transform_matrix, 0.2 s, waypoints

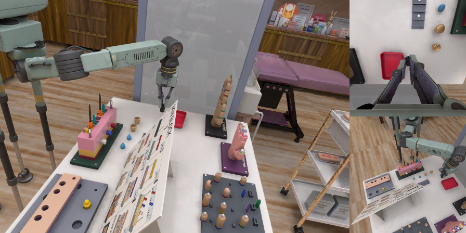R 805 71 119, -1 -1 -100, -100 -10 1, 9. Camera 986 -801 622, -12 84 -53, 96 23 14
matrix: 0.098 -0.995 -0.008 0.805 -0.995 -0.097 -0.006 0.071 0.005 0.008 -1.000 0.119; gripper: 0.009

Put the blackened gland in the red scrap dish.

matrix: 0.092 -0.996 0.004 0.834 -0.996 -0.092 0.001 0.111 -0.001 -0.004 -1.000 0.099; gripper: 0.007
